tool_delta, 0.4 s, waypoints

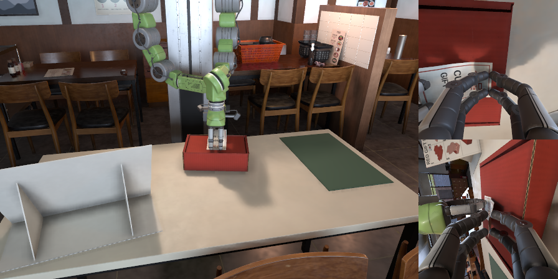R 29 505 1126, -4 46 -89, 2 89 46, 3, tips 19 -7 146, 18 12 147, -18 10 146, -18 -8 146. L 22 531 1033, 0 100 -6, -5 -6 -100, 0, tips 19 9 146, 18 -7 145, -18 -7 145, -18 9 146. Base. Camera 622, 0 44 90, 100 1 0

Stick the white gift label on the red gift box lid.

R500504493500500500525t500488500i500513498m500509500r500489500 L501497506501500500506t499501501i500494503m500495503r500502501 B500500500
